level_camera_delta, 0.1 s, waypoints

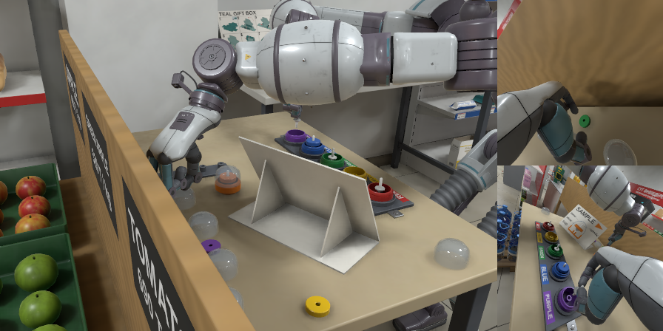R 127 401 1152, -3 99 -10, -27 -10 -96, 0, tips 24 46 133, 28 67 135, 9 56 79. L -130 417 748, -1 100 -2, 51 3 86, 27, tips 24 -25 133, 25 -91 135, 9 -55 92. Base. Camera 477, 1 43 90, 100 -1 0

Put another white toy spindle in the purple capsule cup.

R500500500500500500500t501503499i501496498m500500500 L487523472498498501501t500501500i500500500m500500499 B500501500
